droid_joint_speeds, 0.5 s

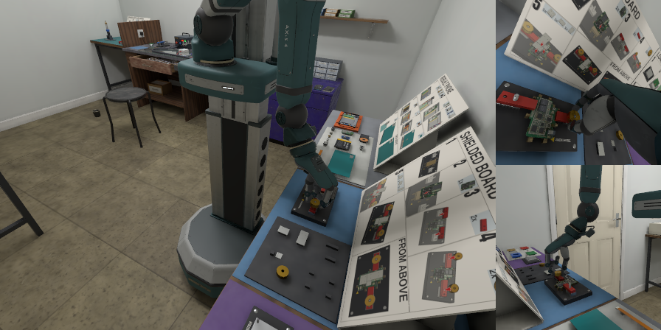R joints -64 49 125 -33 0, 250 430 47, 1 1 -100, 43 90 2, 9, tips 10 28 125, 19 62 125, 6 44 69. Torso joints 768. Base. Camera 742 462 483, -73 -35 -58, -46 89 4

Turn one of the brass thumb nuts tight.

[0.00, 0.00, 0.00, 0.00, 0.00, 0.82, -0.003, -0.033, 0.004, -0.006, 0.032, 0.006, 0.000, 0.000, 0.000, 0.000, 0.000, 0.000, 0.000]
